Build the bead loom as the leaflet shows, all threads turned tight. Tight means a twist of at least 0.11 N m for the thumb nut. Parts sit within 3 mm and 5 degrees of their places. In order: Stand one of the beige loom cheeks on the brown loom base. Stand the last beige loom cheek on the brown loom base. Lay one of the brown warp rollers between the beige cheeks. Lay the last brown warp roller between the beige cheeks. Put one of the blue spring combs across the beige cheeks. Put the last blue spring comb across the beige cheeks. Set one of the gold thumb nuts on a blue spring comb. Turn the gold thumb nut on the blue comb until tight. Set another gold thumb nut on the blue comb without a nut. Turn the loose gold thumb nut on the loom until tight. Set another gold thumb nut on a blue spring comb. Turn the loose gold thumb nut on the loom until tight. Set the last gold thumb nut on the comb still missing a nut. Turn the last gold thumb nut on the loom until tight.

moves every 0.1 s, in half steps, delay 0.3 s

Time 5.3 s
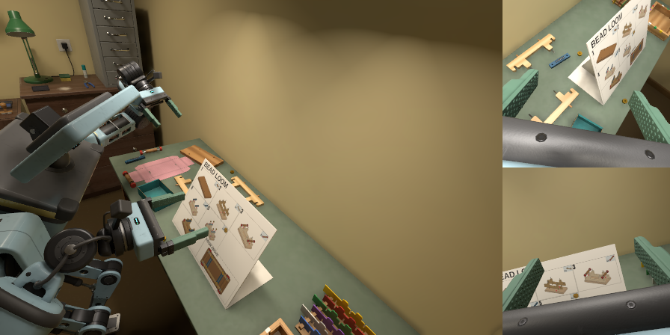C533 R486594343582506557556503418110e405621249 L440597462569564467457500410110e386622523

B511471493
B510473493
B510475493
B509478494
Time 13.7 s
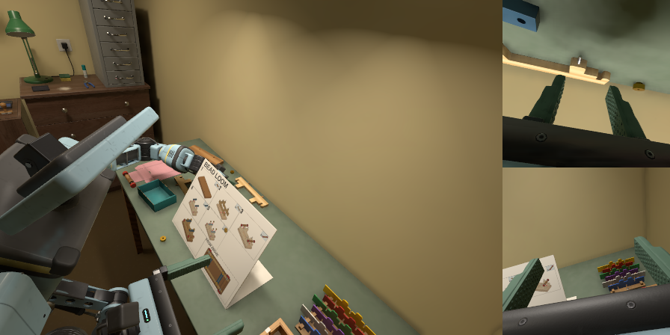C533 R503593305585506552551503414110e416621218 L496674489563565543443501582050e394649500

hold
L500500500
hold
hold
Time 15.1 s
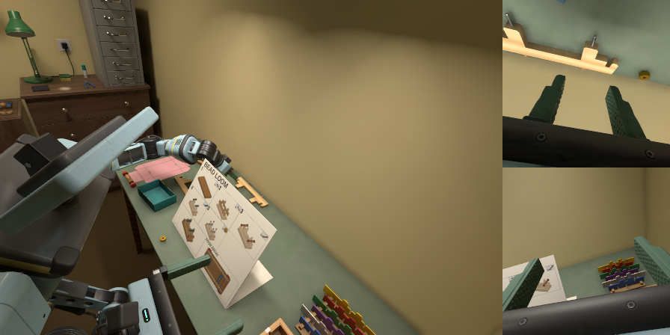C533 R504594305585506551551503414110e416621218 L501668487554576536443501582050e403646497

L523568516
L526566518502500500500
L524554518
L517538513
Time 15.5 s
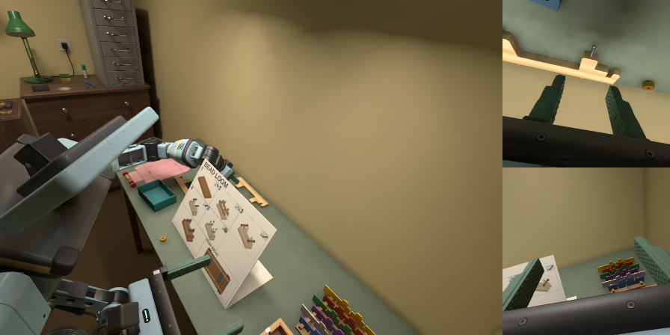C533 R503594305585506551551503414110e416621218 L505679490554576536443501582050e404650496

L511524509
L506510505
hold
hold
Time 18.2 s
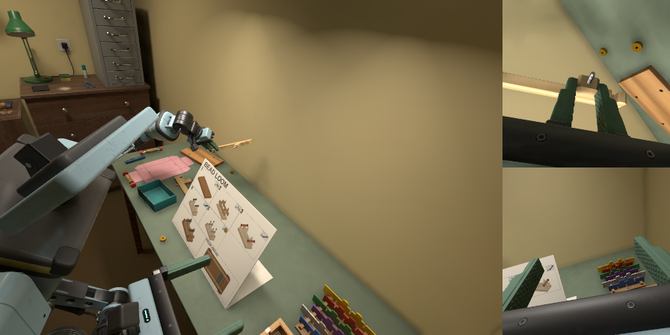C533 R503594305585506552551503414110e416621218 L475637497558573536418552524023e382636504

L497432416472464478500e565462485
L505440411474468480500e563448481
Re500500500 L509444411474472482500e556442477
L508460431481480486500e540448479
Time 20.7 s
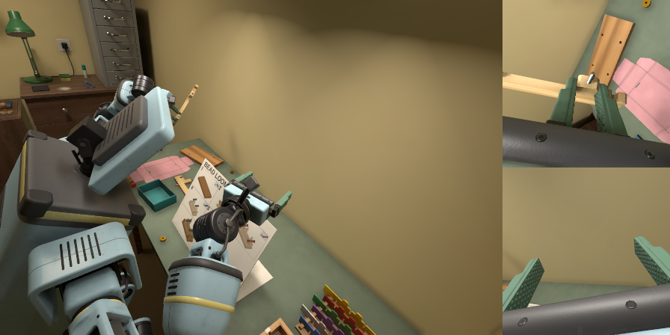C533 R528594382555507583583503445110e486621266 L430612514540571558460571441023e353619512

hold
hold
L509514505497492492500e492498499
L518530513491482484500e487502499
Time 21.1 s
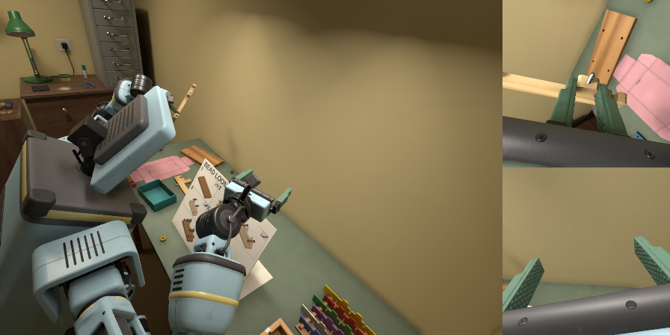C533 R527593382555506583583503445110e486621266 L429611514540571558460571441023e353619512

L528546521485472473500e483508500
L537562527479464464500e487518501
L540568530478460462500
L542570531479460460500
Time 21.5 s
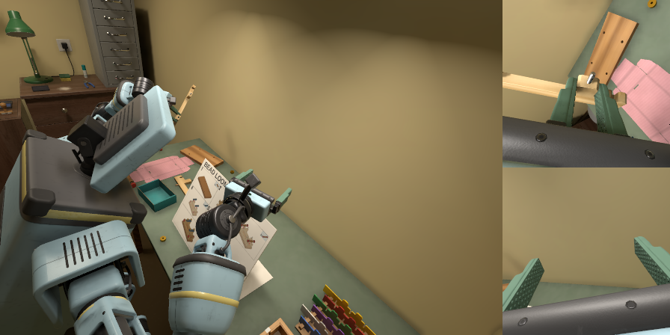C533 R527594382555506583583503445110e486621266 L432616516541570558472570435023e351619512

L542570531477460459500
L542570531476460461500
L542568531476460461500
L540568530474460460500
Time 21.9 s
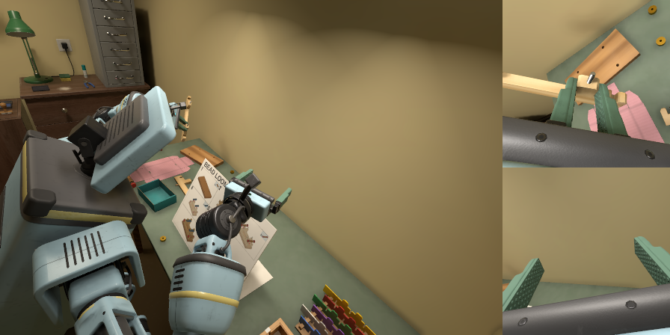C533 R528594382555506583583503445110e486621266 L441631523543568559514559421023e351627513

L540568530474460460500
L540570530476460461500e518538498
L538570529476462461500e516534497
L535566526479468464500
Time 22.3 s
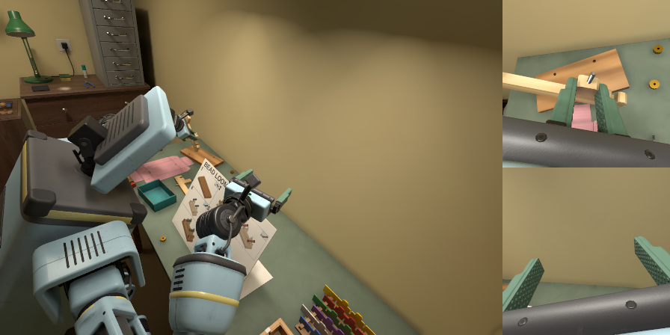C533 R528594382555506583583503445110e486621266 L450646530546567559553533422023e355636513

L522558515487480478500
L508544507495490492500
L502524501
L500508500500500500500
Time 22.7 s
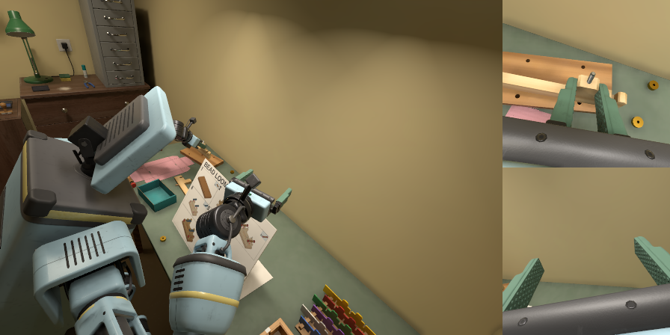C533 R528594382555507583583503445110e486621266 L458662535548564560577503436023e358644513

hold
hold
hold
L498500499
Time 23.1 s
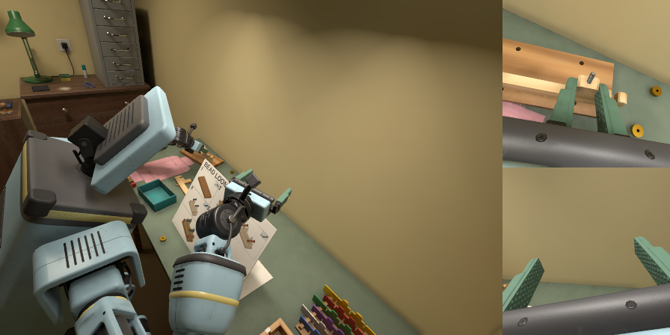C533 R528593382555506583583503445110e486621266 L459666536548564560578500438023e358645512

L496504500
L493508502
L493510502
L496510500
L497510501
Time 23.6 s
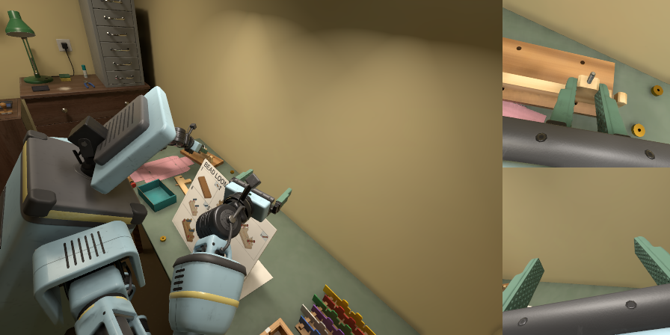C533 R528594382555506583583503445110e486621266 L458667536548564560578500438023e357646512

L497510501
L497510501
L500510500
L500516500
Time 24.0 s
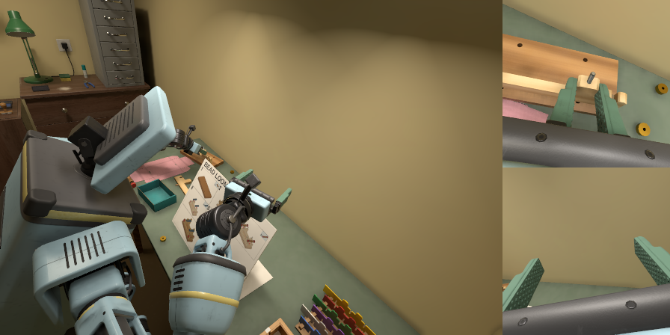C533 R528594382555506583583503445110e486621266 L457670536548564560578500437023e356646512

L502520501
L502524501
L501502503499500502500
L501502503497500503500
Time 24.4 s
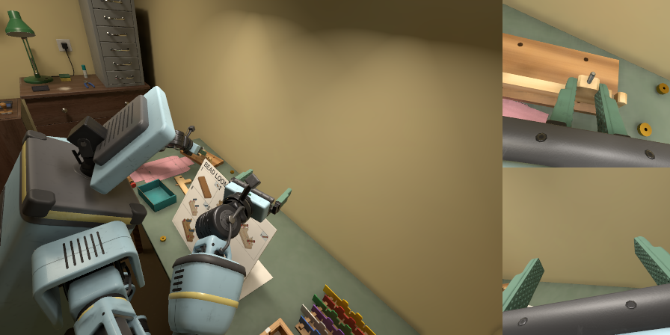C533 R527593382555506583583503445110e486621266 L457670536548563561578500438023e355647512

L501496503
hold
hold
hold
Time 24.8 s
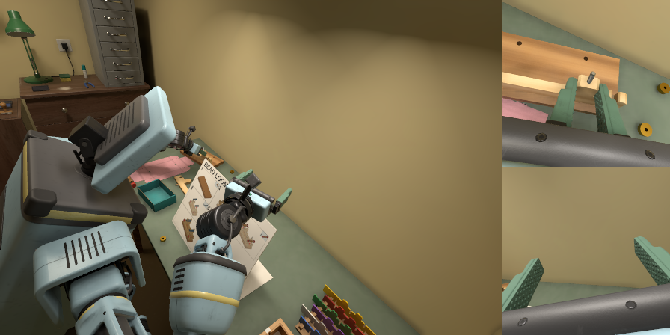C533 R528594382555507583583503445110e486621266 L457670536548564560578500438023e356647512

L500500500
L500502500499502502500
L500504500
L500506500500500500500
L500510500
L500510500
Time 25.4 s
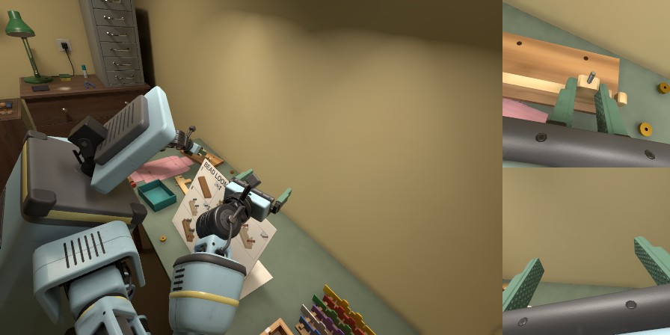C533 R528593382555506583583503445110e486621266 L457670536548565559578500437023e356647512

L500510500
L498508499
hold
L500504500
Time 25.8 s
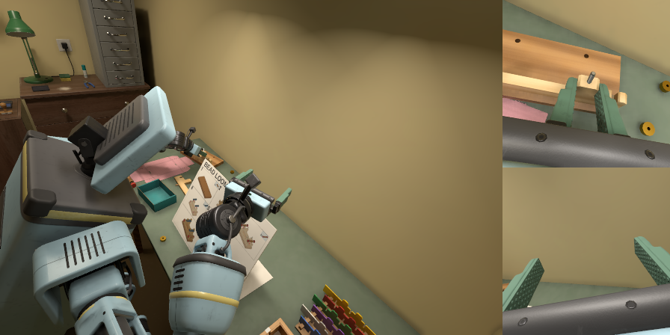C533 R528594382555506583583503445110e486621266 L457672536548565559578500437023e355648512

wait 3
L499502497499502502500
L498502495499506502500
L495502492499508502500
L493502489500510500500
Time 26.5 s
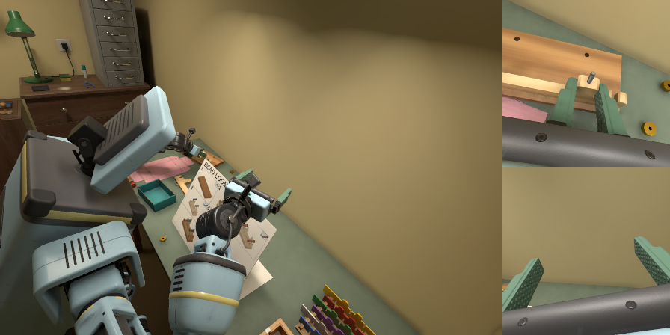C533 R527594382555506583583503445110e486621266 L457673536548564559578500437023e355648512

L493502489500512500500
L491502490497512501500
L493502491497512501500
L493502491499512502500
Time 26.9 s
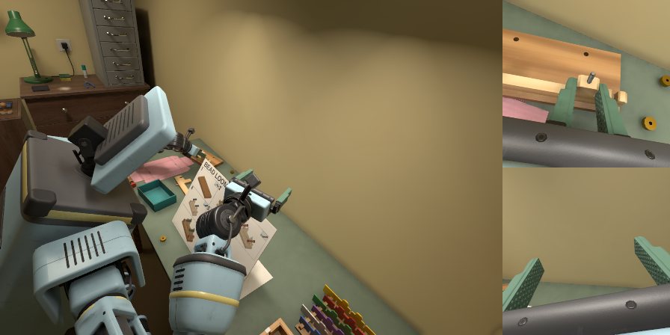C533 R528594382555506583583503445110e486621266 L456673535551564557574500433024e352648512

L493502491500512500500
L493502491500514500500
L492502493500512500500
L494502493500510500500
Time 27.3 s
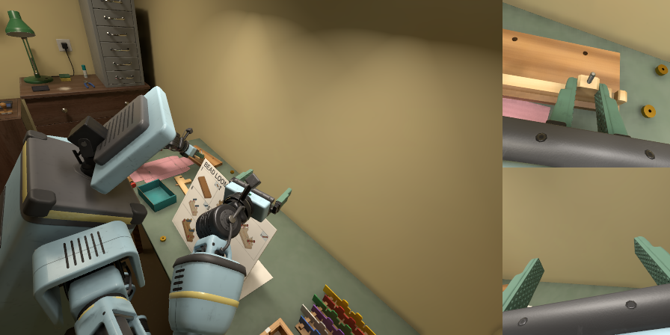C533 R527594382555506583583503445110e486621266 L455673533556564552569500427024e347647512

L495502496499508502500
hold
hold
hold
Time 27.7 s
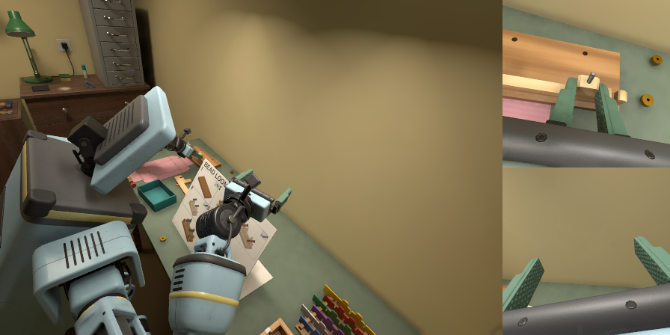C533 R527594382555506583583503445110e486621266 L453673531560564548563500422024e344646511

L500502500500502500517
hold
hold
hold
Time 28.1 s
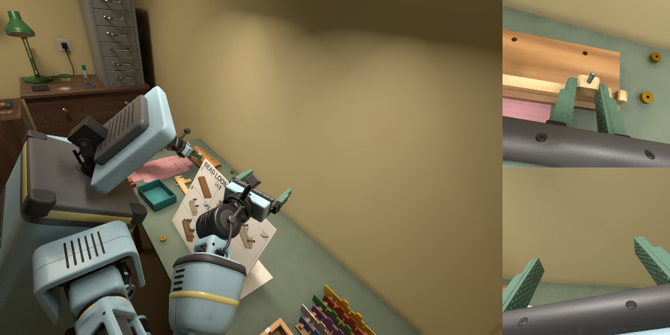C533 R528594382555506583583503445110e486621266 L453673531560565547562500422033e344646511

hold
hold
L493486495
L487468489
L481450478497502503500
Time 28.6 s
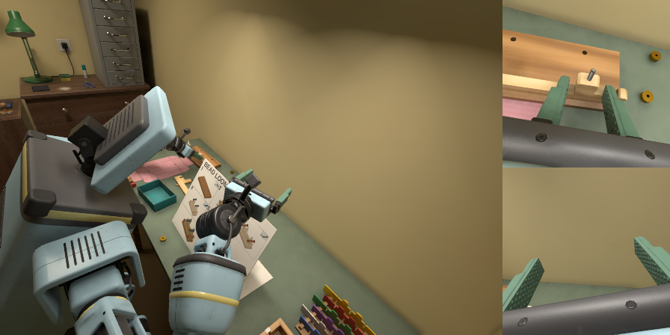C533 R528594382555506583583503445110e486621266 L453673531560565547562500421041e344646511

L479442466495502509510
L494460455486500520500e533474508
L511484442477500532500
L526504433472502541500
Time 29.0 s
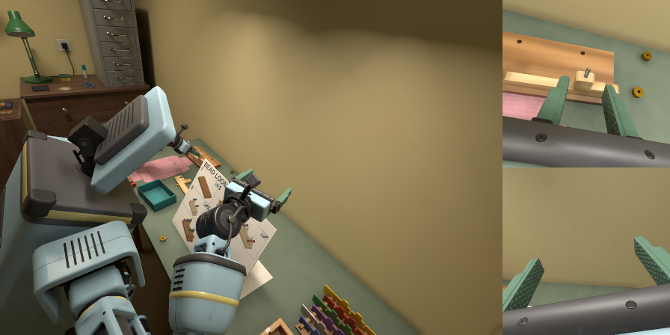C533 R527593382555506583583503445110e486621266 L449664526559567545561500421046e342642511

L530514426468504546500
L531514424467502547500
L531512424467502547500
L532512422467504547500e607464477
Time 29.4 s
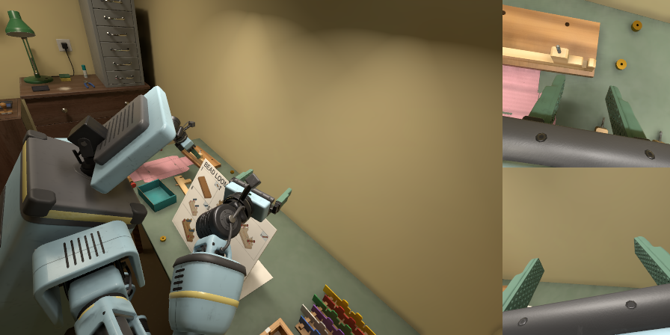C533 R528594382555506583583503445110e486621266 L453663513536589529560502420051e362639513

L529512423465504547500e594446472
L528506425466502545500e591444464
L528506425466502545500e592452454
L531506424466502545500e595462442
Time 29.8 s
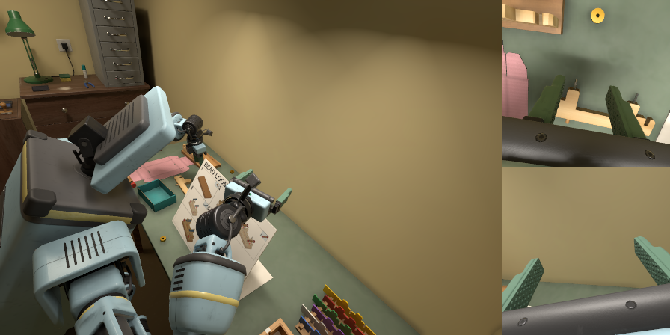C533 R528593382555506583583503445110e486621266 L460666496502600504557503418051e386631508

L530502428467502543500e594472433
L523500445475502533500e577482439
L516502463483500521500e551492455
L507500481489500511500
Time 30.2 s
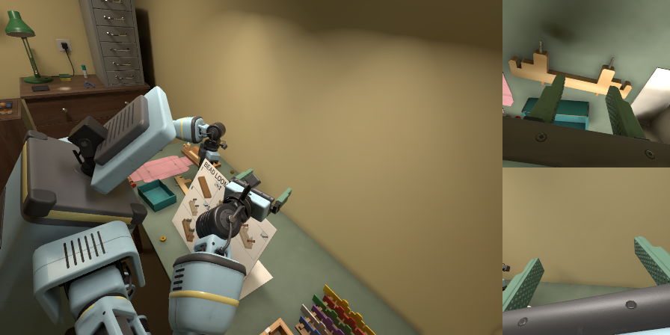C533 R528593382555506583583503445110e486621266 L466667480468592479556501417051e407623495

hold
L500500500
hold
hold
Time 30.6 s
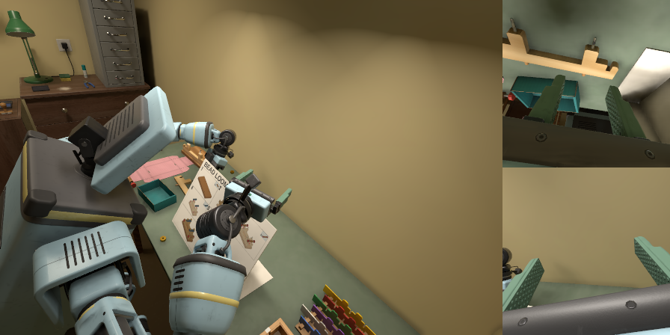C533 R527594382555506583583503445110e486621266 L468667475458586472555500417051e414622489

L497516497e494500504
L494534493503498499500e493496508
L489556489e488496510
L484572485502498501500e487508512
L482570485
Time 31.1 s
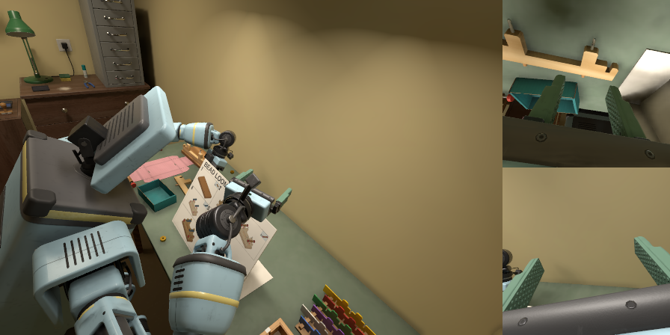C533 R528594382555506583583503445110e486621266 L467670474458587472556500417051e413622490

L482562487
L487542489
L490526492
L495512496
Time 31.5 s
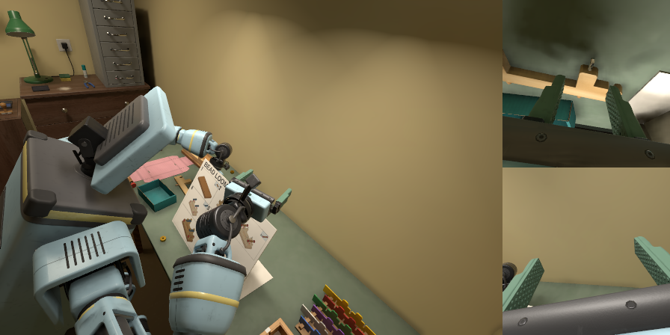C533 R528594382555506583583503445110e486621266 L464685471458587472556501417051e411625493

L498504499
hold
L500500500500500500460
L500500500500500500460
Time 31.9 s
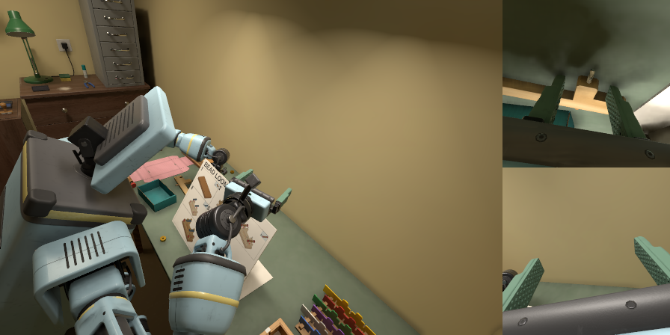C533 R528593382555506583583503445110e486621266 L462689470458587472556501417051e410627494

L500500500500500500460
hold
hold
L500500500500500500460
L500500500500500500469
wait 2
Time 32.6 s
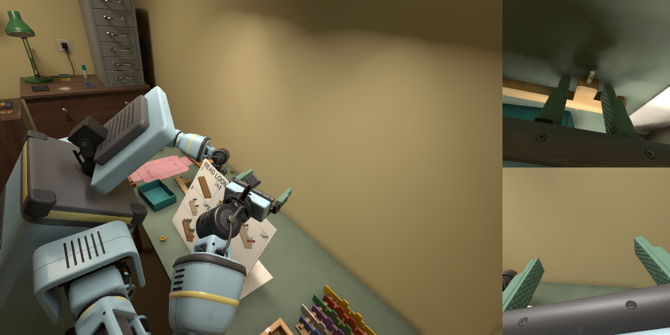C533 R528594382555506583583503445110e486621266 L462689470458587472557501418024e410627494

hold
L501476503501500498500
L503450508504500495500
L508430529514498486500
L512422552522498476500
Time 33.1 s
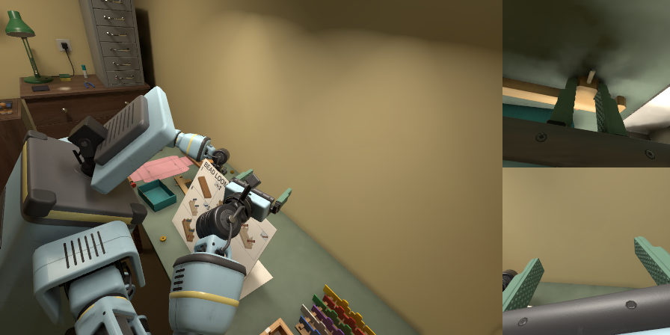C533 R528594382555506583583503445110e486621266 L462687470459587472556501417023e410626494

L518418567527498469500
L520420572530498466500
L522422577533498463500
L525424582535496460500
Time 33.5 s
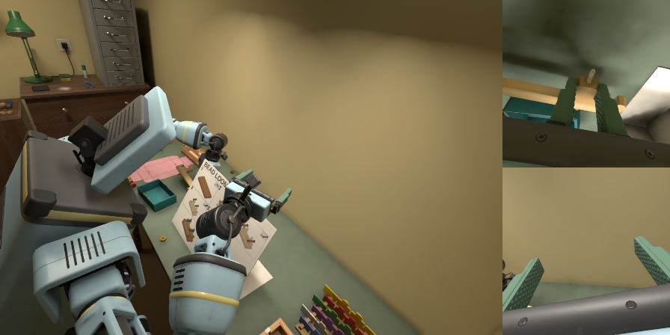C533 R527593382555506583583503445110e486621266 L465671480475596486558503418023e403614497

L525428586536496456500e443456515
L525434591537498454500e440466516
L525438591537498454500e440480518
L525446591537496454500e442492519
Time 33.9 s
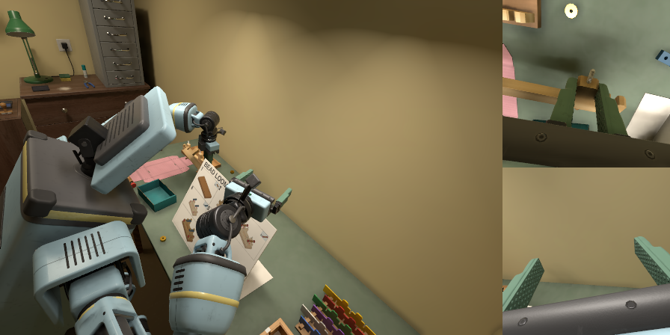C533 R528593382555506583583503445110e486621266 L470654498505599511561505421023e391604500

L525454591537496452500e444502519
L525460591537498452500e447514521
L524472590536498451500e454522521
L522480588533498453500
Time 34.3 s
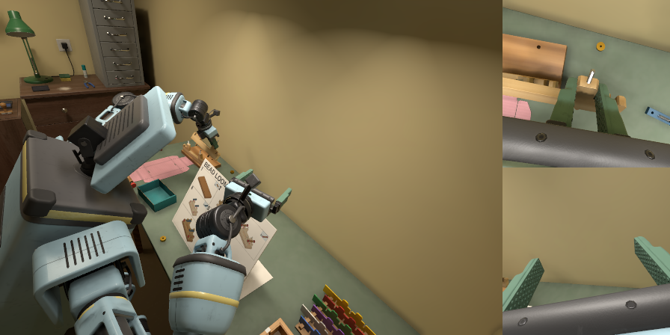C533 R528594382555506583583503445110e486621266 L476642518539584538564505424023e379601504

L517488568527498463500
L511494545518500475500
L507498522509500486500
hold
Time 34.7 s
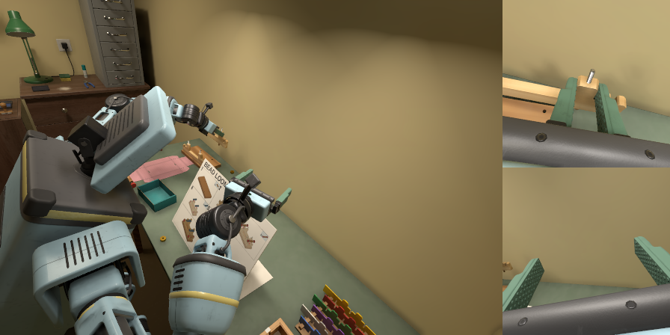C533 R527593382555506583583503445110e486621266 L481637535562556555566501425023e370607508

hold
hold
hold
B499501500
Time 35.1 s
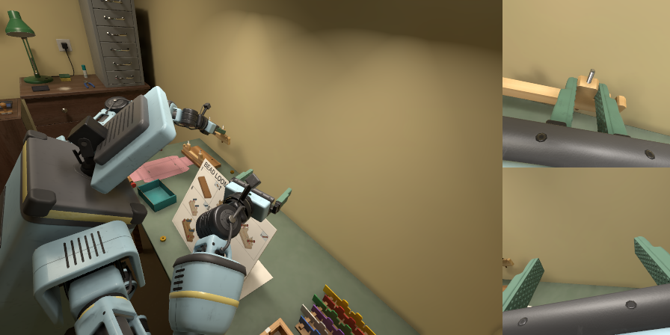C533 R528594382555506583583503445110e486621266 L482636538565550557566500425023e369609509

B493505500
L497500501 B482512500
B470520500
L489494500501500498500 B461526500
B457529500
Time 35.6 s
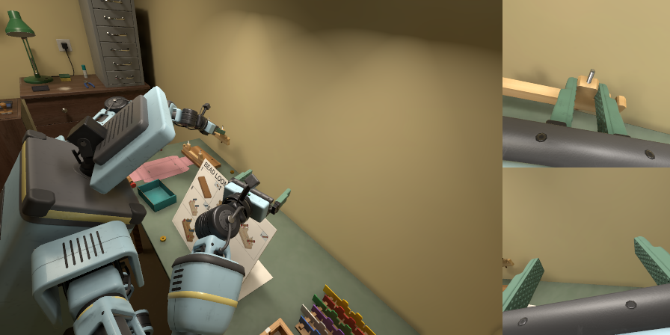C533 R525594382555507583583503445110e482621266 L479637538565550557566500425023e365609509

B457529500
B462526500
B470520500
B481513499
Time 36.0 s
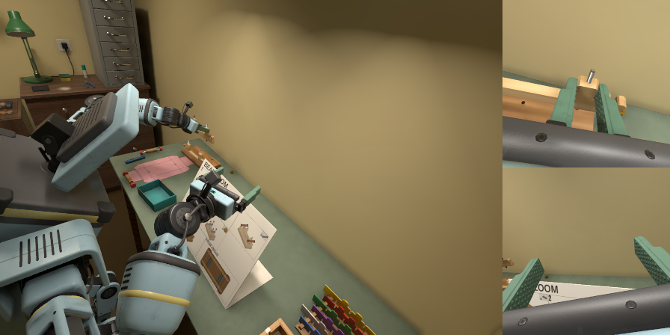C533 R501593381555506583583503445110e460621265 L455636537565550557566499425023e343609508

hold
hold
hold
hold
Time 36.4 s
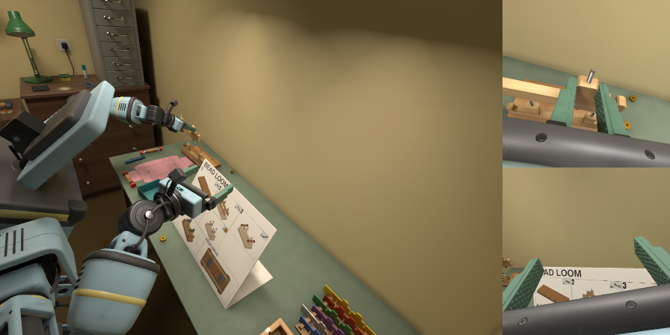C533 R489593380555506583583503445110e449621264 L444636536566550557566499425023e332609507

hold
hold
hold
hold
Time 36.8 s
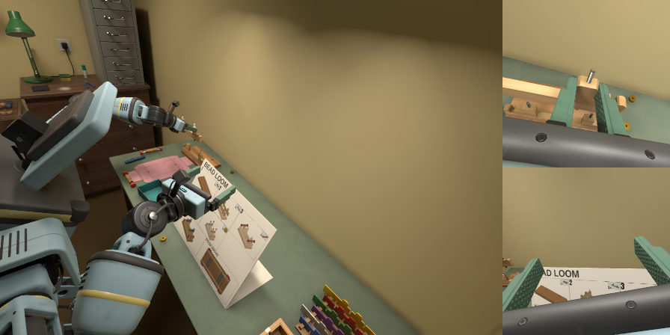C533 R491593380555506583583503445110e449621264 L445636536565550557566500425023e333609507

hold
L525520501
L552544505
L558570505
